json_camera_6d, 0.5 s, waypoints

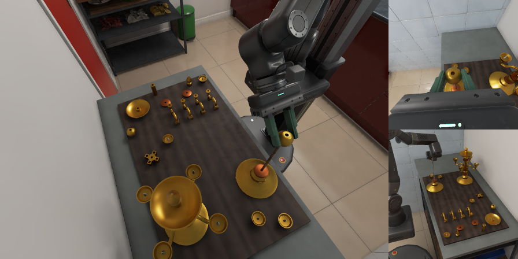R 218 19 459, 33 93 19, -91 36 -18, 39. Base. Camera 1581, -4 -54 -84
{"arm": {"position": [0.218, 0.019, 0.459], "rotation": [0.237, 0.111, -0.965, -0.915, 0.360, -0.183], "gripper": 0.039}, "base": [0.000, 0.000, 0.000]}

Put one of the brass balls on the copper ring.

{"arm": {"position": [0.223, 0.090, 0.570], "rotation": [0.237, 0.111, -0.965, -0.915, 0.359, -0.183], "gripper": 0.029}, "base": [0.000, 0.000, -0.001]}
